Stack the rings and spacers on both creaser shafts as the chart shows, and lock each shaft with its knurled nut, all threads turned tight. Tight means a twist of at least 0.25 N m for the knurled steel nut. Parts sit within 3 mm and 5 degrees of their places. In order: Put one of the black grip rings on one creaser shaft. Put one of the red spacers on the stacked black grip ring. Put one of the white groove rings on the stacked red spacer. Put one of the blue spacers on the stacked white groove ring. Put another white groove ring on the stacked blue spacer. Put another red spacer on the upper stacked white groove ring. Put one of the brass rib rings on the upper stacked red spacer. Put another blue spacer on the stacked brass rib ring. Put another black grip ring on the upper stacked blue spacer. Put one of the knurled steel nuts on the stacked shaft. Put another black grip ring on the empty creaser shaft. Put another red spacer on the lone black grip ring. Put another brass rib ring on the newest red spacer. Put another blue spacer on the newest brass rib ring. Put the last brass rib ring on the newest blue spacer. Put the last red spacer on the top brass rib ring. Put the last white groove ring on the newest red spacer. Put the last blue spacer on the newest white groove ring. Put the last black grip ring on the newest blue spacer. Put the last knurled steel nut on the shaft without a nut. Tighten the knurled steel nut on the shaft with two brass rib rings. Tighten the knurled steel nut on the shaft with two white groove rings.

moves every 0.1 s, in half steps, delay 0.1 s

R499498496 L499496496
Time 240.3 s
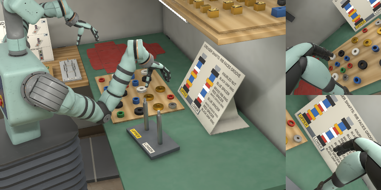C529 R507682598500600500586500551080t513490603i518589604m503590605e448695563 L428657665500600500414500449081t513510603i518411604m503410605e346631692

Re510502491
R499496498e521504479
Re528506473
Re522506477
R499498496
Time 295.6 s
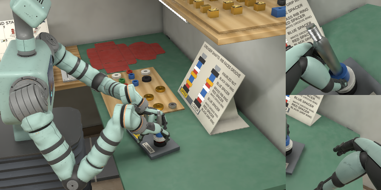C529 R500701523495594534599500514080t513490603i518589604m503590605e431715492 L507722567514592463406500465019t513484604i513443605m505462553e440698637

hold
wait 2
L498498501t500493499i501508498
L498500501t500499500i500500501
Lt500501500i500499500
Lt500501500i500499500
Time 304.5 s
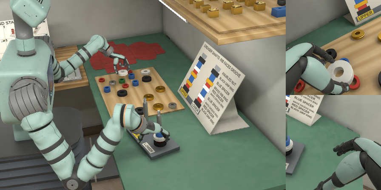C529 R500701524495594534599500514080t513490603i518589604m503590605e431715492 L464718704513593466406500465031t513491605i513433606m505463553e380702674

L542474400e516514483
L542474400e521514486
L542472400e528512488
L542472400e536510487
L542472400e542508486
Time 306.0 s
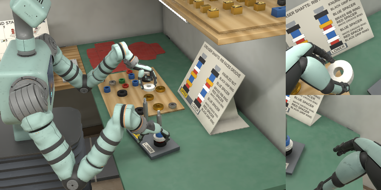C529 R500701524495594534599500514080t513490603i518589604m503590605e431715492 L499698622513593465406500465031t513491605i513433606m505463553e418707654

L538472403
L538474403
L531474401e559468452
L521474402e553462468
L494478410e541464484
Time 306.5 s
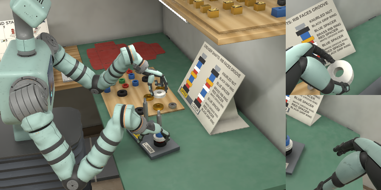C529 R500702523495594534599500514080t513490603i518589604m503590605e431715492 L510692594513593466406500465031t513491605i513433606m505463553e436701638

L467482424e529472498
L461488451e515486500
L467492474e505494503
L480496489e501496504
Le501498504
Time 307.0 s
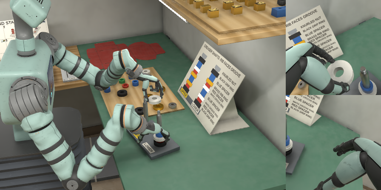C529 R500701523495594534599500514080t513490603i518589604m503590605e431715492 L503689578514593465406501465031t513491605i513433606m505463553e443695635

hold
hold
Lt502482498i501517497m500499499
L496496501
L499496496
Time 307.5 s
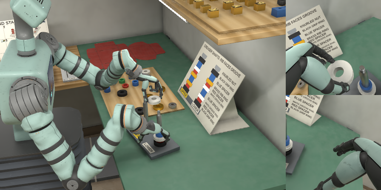C529 R500701523495594534599500514080t513490603i518589604m503590605e431715492 L503689578513593465406500465031t513491605i513433606m505463553e443695635

L504496484
L509498468e517482487
L515500452e531462493
L514506454e530464497
L508520471e512486499
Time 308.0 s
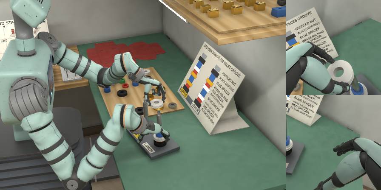C529 R500701523495594534599500514080t513490603i518589604m503590605e431715492 L506690570513593465406500465031t513491605i513433605m505462552e447690633

L502534487
L499540498
L497546503
L496550501
L498560501
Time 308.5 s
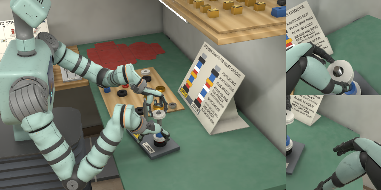C529 R500701523495594534599500514080t513490603i518589604m503590605e431715492 L507701567513593465406500465031t513491605i513432605m505462552e446691634

L499568502
L497560503e485512513
L496540501e493506510
L496520501
hold
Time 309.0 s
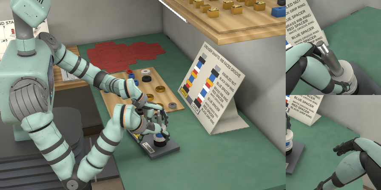C529 R500702523495594534599500514080t513490603i518589604m503590605e431715492 L507717567513593465406500465031t513491605i513432605m505462552e442695637

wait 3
L498498501t499487498i501514498
Lt500496500i500505500
Lt500501500i500499500
Li500499500
Lt500502500i500498500
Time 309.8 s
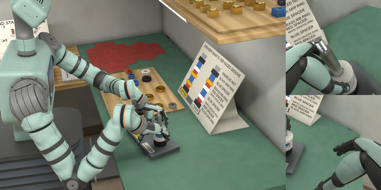C529 R500701523495594534599500514080t513490603i518589604m503590605e431715492 L507717567513593465406500465034t513493605i512431606m505462552e442696637

L499492502t500502500i500498500
L497480503t500506500i500494500m500500502
L497462503i500494500m500501505
L497434505t500503500
L496410507m500500505e521476492
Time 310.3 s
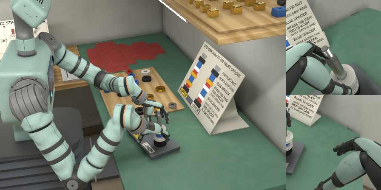C529 R500701523495594534599500514080t513490603i518589604m503590605e431715492 L507711567513593465406500465042t513498605i512424606m505463555e443695636

L492406515m500500505e524472495
L487412527m500500505e518478503
L480436552500496500500e502492520
L474462576500492500500
L469482594500490500500
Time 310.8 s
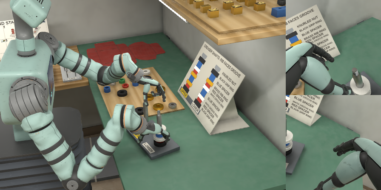C529 R500702523495594534599500514080t513490603i518589604m503590605e431715492 L504690576514593465407500463042t513498605i512424606m505463562e446690638

L465492602500490500500
L464496606501488502500
L464498606501488502500
L464498604502490501500
L464498604502490501500
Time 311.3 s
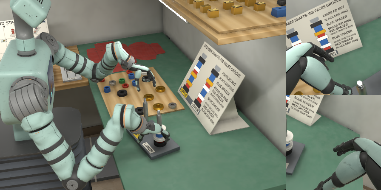C529 R500701523495594534599500514080t513490603i518589604m503590605e431715492 L495688605518592466411500454042t513498605i512424606m505463562e435694655

L464498604501488502500
L464498604500488500500
L466498604500488500500
L466496604502488501500e424498545
L466496604502490501500e425500535
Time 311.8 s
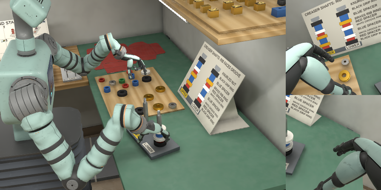C529 R500701524495594534599500514080t513490603i518589604m503590605e431715492 L486688634521592468416500445042t513498605i512424606m505463562e415693674

L466498604500490500500e423502529
L466502604500488500500e425504520
L465506602502488501500e430506510
L465514600502488501500e434514496
L467524599500488500500e438522487
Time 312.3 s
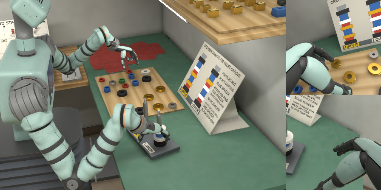C529 R500701524495594534599500514080t513490603i518589604m503590605e431715492 L476689663524593471422500437042t513498605i512424606m505463562e394694681

L467536595500488500500e446526478
L470548590502488501500e453528474
L472560583502490499500e459532466
L474572576502490499500e466534462
L476582567502488501500e474532460
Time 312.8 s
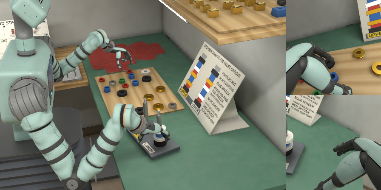C529 R500701524495594534599500514080t513490603i518589604m503590605e431715492 L468702688527592473428500430042t513498605i512424606m505463562e379701675

L480588558501488502500
L484588544500488500500
L487584533502490499500
L490566524502492499500
L493544512
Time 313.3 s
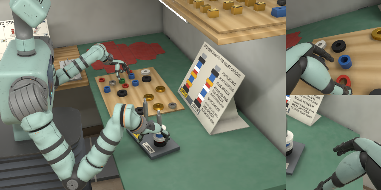C529 R500701524495594534599500514080t513490603i518589604m503590605e432715492 L464725702529592475436500424042t513498605i512424606m505463562e373708665

L497520503
hold
L499498498
L499496498500498500500
L499496498
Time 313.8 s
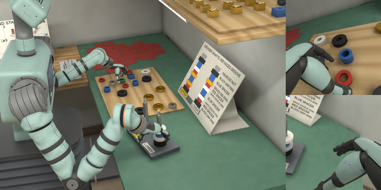C529 R500701524495594534599500514080t513490603i518589604m503590605e432715492 L464730704529593476437500423042t513498605i512424606m505463562e373710663

hold
L498498499t499499500i500501500
L499506498t499496500i500503500
L501514498
L501520498t500497500i500504500
L501522498t500497500i500503500
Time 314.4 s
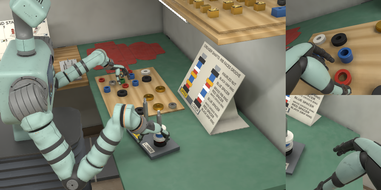C529 R500701524495594534599500514080t513490603i518589604m503590605e432715492 L464732704529593476437500422038t512495605i512426606m505463562e373710662

L499518498i500504500
L498514499t500497500i500504500
L498508499t500497500i500504500
L499502498t500497500i500504500
Lt500497500i500505500
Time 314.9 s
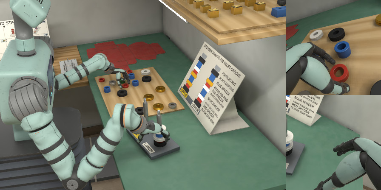C529 R500701524495594534599500514080t513490603i518589604m503590605e432715492 L464737703529593476437500422032t512492605i512431606m505463562e373711660

Lt500496500i500505500
Lt500496500i500506500
L498494499t500496500i500506500
Lt500496500i500507500
Lt500496500i500507500
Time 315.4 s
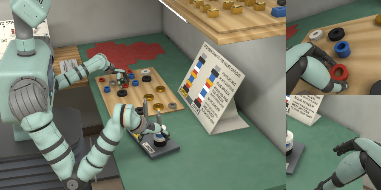C529 R500701524495594534599500514080t513490603i518589604m503590605e432715492 L464737703529593476437500422023t512487605i512439606m505463562e373711660

L499494498t500499499i500503499
Lt500493499i501507498m500500499
Lt501487498i502511497m500500497
L498492499t501484497i502513496
L498480499t501485497m500500497
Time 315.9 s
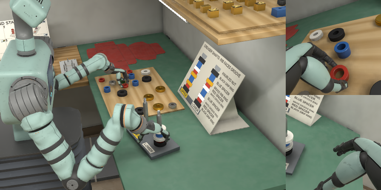C529 R500701524495594534599500514080t513490603i518589604m503590605e432715492 L464737703529593476437500422020t512485604i513443605m505463561e373711660

L499464496t501485497i502514496m500500497
L504446484500502500500e509494510
L511432468500504500500m500500497e514496511
L522438441500508500500e519498507
L530448418500512500500e525502501
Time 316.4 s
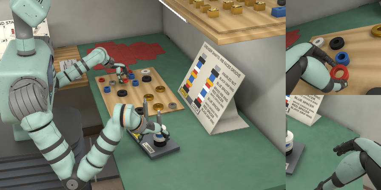C529 R500701524495594534599500514080t513490603i518589604m503590605e431715492 L466726700529593476436500423019t513484604i513442605m506463557e375710663

L534454409500514500500m500500498e530504497
L535456406500514500500e539506497
L535456406500514500500e544504495
L537456406500516500500m500499498e551502496
L535456406498516501500e557500494
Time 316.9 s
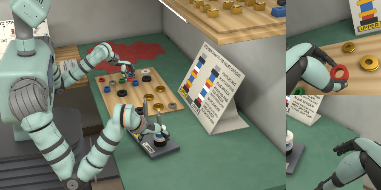C529 R500701524495594534599500514080t513490603i518589604m503590605e432715492 L475714675526593473427500431019t513484604i513442605m506463554e384711662

L535456406498514501500
L535456406499514498500
L535456406499514498500
L535456406498514501500
L535458406498514501500
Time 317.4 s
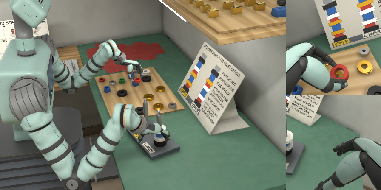C529 R500701524495594534599500514080t513490603i518589604m503590605e431715492 L485702649522593470419501442020t513484604i513442605m506462553e401711659

L532462403498514501500
L530466402500514500500
L530470402499514498500
L527474400498514499500
L524478397498514501500
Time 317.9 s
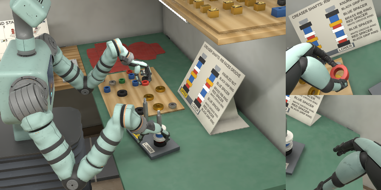C529 R500701524495594534599500514080t513490603i518589604m503590605e431715492 L495693622518593468412500453020t513484604i513442605m506462553e422707649

L523482395500516500500
L522486396499516498500e547474469
L518490397499514498500e546470480
L516494404498512499500e545464489
L514498413498512501500e538466487
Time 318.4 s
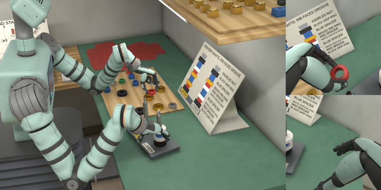C529 R500702523495594534599500514080t513490603i518589604m503590605e431715492 L502689593513593466406500466020t513484604i513442605m506462553e436701637

L508498435498510501500e529472492
L504498457498506499500e522476504
L501498481e513486509
hold
hold
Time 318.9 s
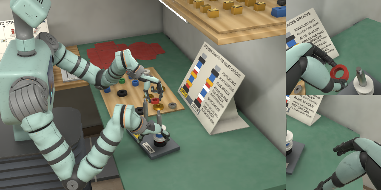C529 R500702523495594534599500514080t513490603i518589604m503590605e431715492 L504690576511593465404500472020t513484604i513442605m506462553e444694635

hold
hold
L498498501
L500498494
L503498480
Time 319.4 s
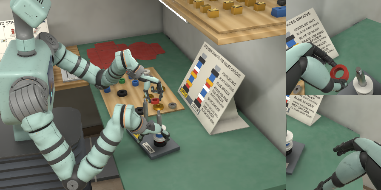C529 R500701523495594534599500514080t513490603i518589604m503590605e431715492 L504690576510593464404500472020t513484604i513442605m506462553e444694636

L507500467498500501500e514486485
L512504457e522476489
L512516463e515480495
L505532482e499500504
L499542496
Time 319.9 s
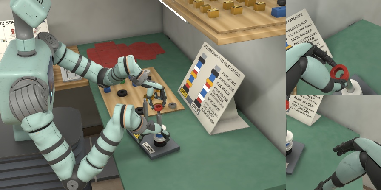C529 R500701523495594534599500514080t513490603i518589604m503590605e431715492 L507693567510593464404500472020t513484604i513442605m506462553e447690632

L496546501
L497554503
L499566502e473528506
L498560501
L496542501
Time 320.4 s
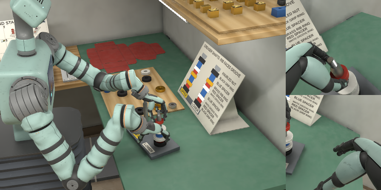C529 R500701523495594534599500514080t513490603i518589604m503590605e431715492 L507709567510592463404500472020t513484604i513442605m506462553e442696634

L496522501
L498508501
hold
L496496501
hold
Lt500493499i501507499
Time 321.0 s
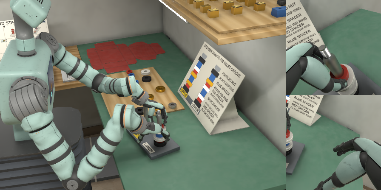C529 R500702523495594534599500514080t513490603i518589604m503590605e431715492 L507714567510592463404500472019t513484604i513442605m506462553e440698635

L498498501t500501500i500501500
Li500499500
Lt500502500i500499500
Lt500502500i500498500
L498496501t500503500i500498500
L495492510t500507500i500490500m500501504
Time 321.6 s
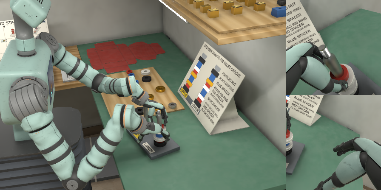C529 R500701523495594534599500514080t513490603i518589604m503590605e431715492 L507715567510592463404500472024t513487604i512439606m506462553e440698635

L490486524t500512500i500485500m500502506
L487476541t500513500i500484500m500502506
L483458563t500508500m500500505
L485436571t500504500m500499504e498486549
L491416561e513472538
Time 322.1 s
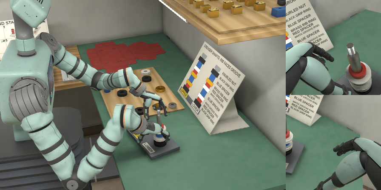C529 R500701523495594534599500514080t513490603i518589604m503590605e431715492 L505708578510592463404500472045t512500605i512422606m506464560e437698641

L499410561500498500500e518466532
L502418570
L502440585m500500501
L504466599500498500500
L504486607
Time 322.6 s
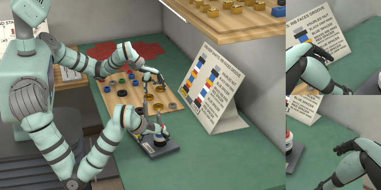C529 R500702523495594534599500514080t513490603i518589604m503590605e431715492 L505688598511592463404500471047t513501605i512421606m506463562e439691654

L505498609502498499500
L504512607e453506547
L505530601502498501500e448516536
L503550589501496502500
L502570572500496500500
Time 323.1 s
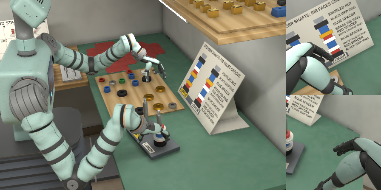C529 R500701524495594534599500514080t513490603i518589604m503590605e431715492 L507693628511593464405499470047t513501605i512421606m506463562e427691669

L502588556
L499598540502498499500
L498598528
L498596521502498499500
L499580517
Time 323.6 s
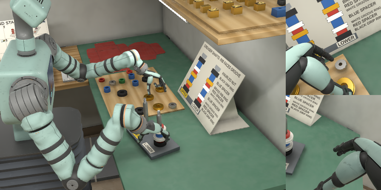C529 R500701524495594534599500514080t513490603i518589604m503590605e431715492 L507719641511593464405499468047t513501605i512421606m506463562e413699669

L499554511
L499528504
hold
hold
hold
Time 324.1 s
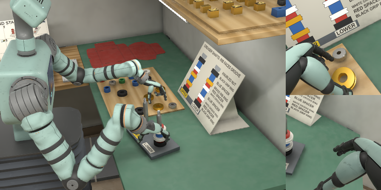C529 R500701524495594534599500514080t513490603i518589604m503590605e431715492 L508730643512593464405500468047t513501605i512421606m506463562e409703667

L498508501500498500500t500496500i500503500
L498520501
L498524499t500496500i500503500
L498522499t500496500i500503500
L498516499i500503500
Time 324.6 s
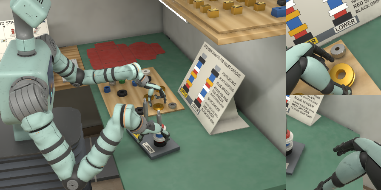C529 R500701524495594534599500514080t513490603i518589604m503590605e431715492 L508735643512593465406499467041t513497605i512424606m506463562e408704666

L498510499t500497500i500503500
Lt500497500i500503500
Lt500497500i500503500
Lt500497500i500503500
Lt500497500i500504500
Lt500497500
Lt500497500i500504500
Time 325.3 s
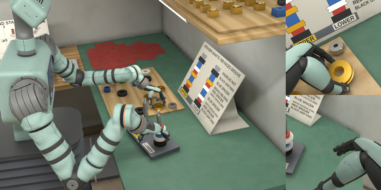C529 R500701524495594534599500514080t513490603i518589604m503590605e431715492 L507737643512593465406500467032t512491605i512430606m506463562e408705665

Li500503500
L499494498t501491499i501509499m500500498
L498482499t501484498i501516498m500500497
L499464496t502482497i502517497
L502442487t501481497i502519497m500500497
L508424471t501481497
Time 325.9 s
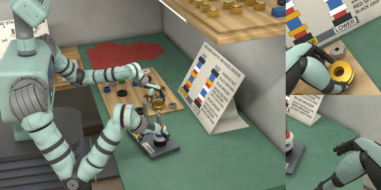C529 R500701524495594534599500514080t513490603i518589604m503590605e431715492 L508732642512593465406499467029t513489604i513433605m506463560e408704666

L517426445m500500497
L523438422
L526444411
L527444407t502481497m500500498
L520444406e560494441
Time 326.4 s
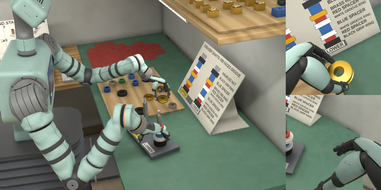C529 R500701524495594534599500514080t513490603i518589604m503590605e431715492 L514715624512593465406499467029t512489604i513433605m506463556e421702661

L512444407e555494440
L502444408499500498500m500500498e548490444
L489444407
L475444409
L462446413
